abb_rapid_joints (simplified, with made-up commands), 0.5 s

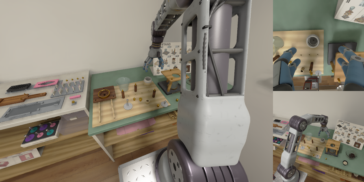R joints 15 30 89 0 61 75, 879 -157 969, 0 -1 -100, 0 -100 1, 115, tips 18 -68 147, 18 63 147, -18 64 147, -18 -63 147. Torso joints 336. Head -18 43. Camera 315 164 1313, 70 -23 -68, -31 -95 0
MoveAbsJ [15.2,29.7,88.8,-0.4,61.4,75.3], v10, fine, tool0;
g_MoveTo 115.4;
Set_thumb [18.1,-68.2,147.1];
Set_index [18.4,63.1,146.8];
Set_middle [-18.4,63.8,146.7];
Set_ring [-18.4,-62.5,147.0];
Set_torso [335.8];
Set_head [-18.1,42.7];

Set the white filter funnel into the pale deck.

MoveAbsJ [12.4,34.2,90.8,-0.2,54.9,77.9], v150, fine, tool0;
g_MoveTo 81.9;
Set_thumb [18.1,-52.3,146.8];
Set_index [18.4,42.5,146.7];
Set_middle [-18.4,42.6,146.6];
Set_ring [-18.4,-42.3,147.0];
Set_head [-18.3,42.6];
